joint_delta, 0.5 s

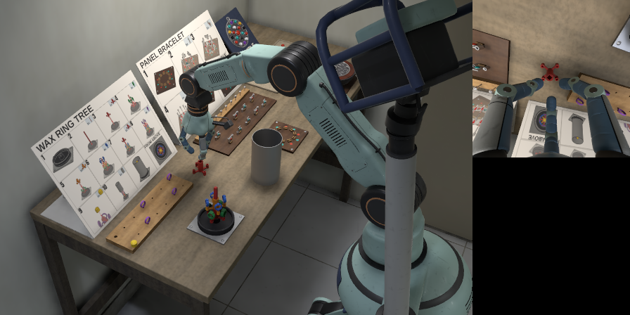R joints 15 34 80 3 55 -87, 547 -147 83, 1 -1 -100, 33 94 0, 30, tips 0 -23 147, 20 12 147, -20 12 147. Torso joints 228. Base. Camera -63 1022 1186, 29 -70 -65, -92 -39 1

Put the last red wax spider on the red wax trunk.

R503526508502466495497t500503500i498499500m502499500
